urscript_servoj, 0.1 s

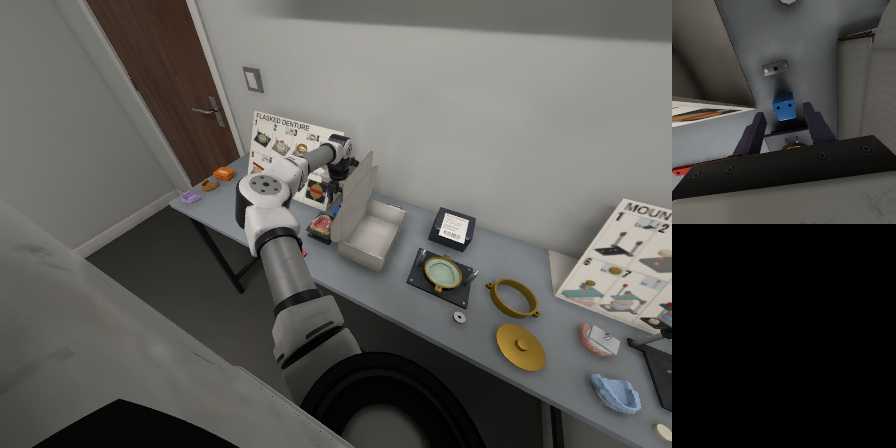R joints -60 98 107 64 76 79 0, 801 321 68, -1 1 -100, -3 -100 -1, 52. Torso joints 676. Base. Head 28 47. Camera 241 37 627, 60 31 -73, 46 -89 0
servoj([-1.0480, 1.7060, 1.8666, 1.1169, 1.3214, 1.3776, 0.0038])
rq_move(134)
set_torso([0.676])
set_base([0.000, 0.000, 0.0000])
set_head([0.4808, 0.8214])

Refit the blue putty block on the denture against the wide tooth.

servoj([-1.0459, 1.6956, 1.8722, 1.1135, 1.3270, 1.3687, 0.0045])
